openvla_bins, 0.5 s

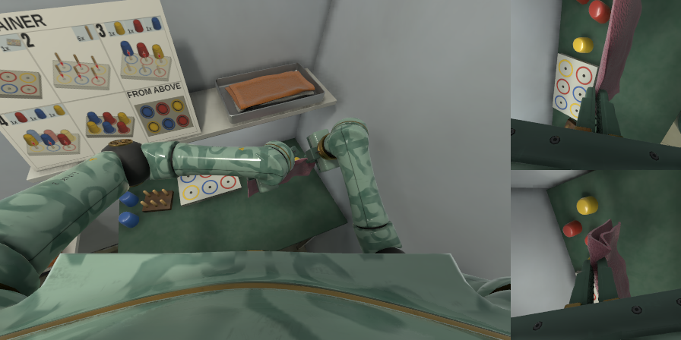R 180 -39 617, -13 15 98, 31 94 -10, 7. L 7 14 582, -13 14 98, 29 95 -9, 4. Base. Head 0 58. Camera 802, 0 -53 -85

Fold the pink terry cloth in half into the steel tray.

113 89 89 159 118 134 13 114 90 89 160 118 133 0 128 128 128 128 128
